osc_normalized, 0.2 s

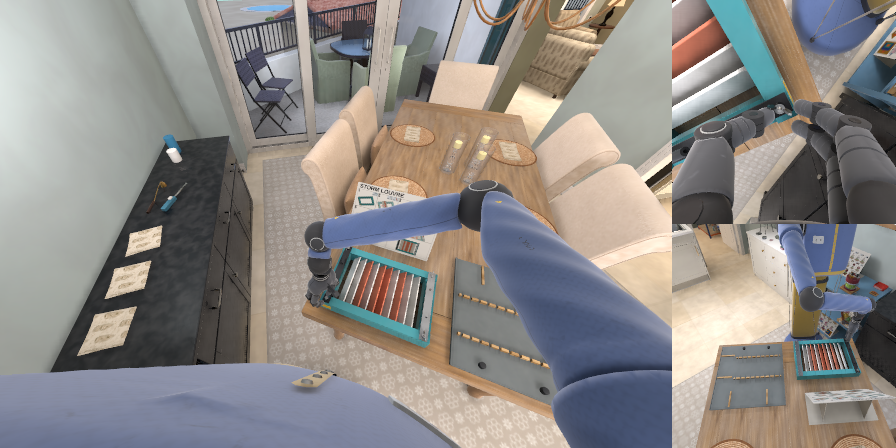R 468 208 90, 1 0 -100, -86 51 -1, 23, tips 0 -24 177, 15 22 178, -15 21 178. Base. Camera 131 26 975, 61 23 -76, 35 -94 0

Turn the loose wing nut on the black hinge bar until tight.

[0.016, -0.010, -0.001, 0.000, 0.000, -0.026, 0.80, 0.000, 0.011, 0.000, 0.000, -0.011, 0.000, 0.000, -0.008, 0.000, 0.000, 0.000, 0.000]
